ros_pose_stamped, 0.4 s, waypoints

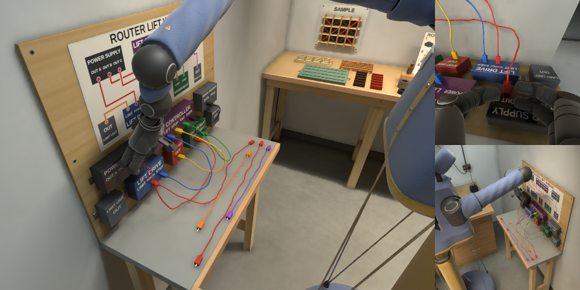R 817 174 238, 42 -12 -90, 6 99 -11, 24, tips 0 -24 158, 15 23 160, -15 22 160. Base. Camera 332 683 768, 33 -74 -58, -91 -41 0
pose: {position: {x: 0.8170, y: 0.1739, z: 0.2382}, orientation: {x: 0.018, y: 0.974, z: -0.059, w: 0.218}}
gripper: {position: 0.0243}
thumb: {thumb_x: 0.0000, thumb_y: -0.0244, thumb_z: 0.1583}
index: {index_x: 0.0152, index_y: 0.0226, index_z: 0.1602}
middle: {middle_x: -0.0152, middle_y: 0.0223, middle_z: 0.1604}
base: {forward: 0.0000, left: 0.0000, turn_left: 0.000}

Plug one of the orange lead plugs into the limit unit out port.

pose: {position: {x: 0.8208, y: 0.1722, z: 0.2171}, orientation: {x: 0.018, y: 0.974, z: -0.058, w: 0.218}}
gripper: {position: 0.0239}
thumb: {thumb_x: 0.0000, thumb_y: -0.0235, thumb_z: 0.1581}
index: {index_x: 0.0152, index_y: 0.0225, index_z: 0.1600}
middle: {middle_x: -0.0152, middle_y: 0.0221, middle_z: 0.1605}
base: {forward: -0.0001, left: -0.0002, turn_left: 0.000}
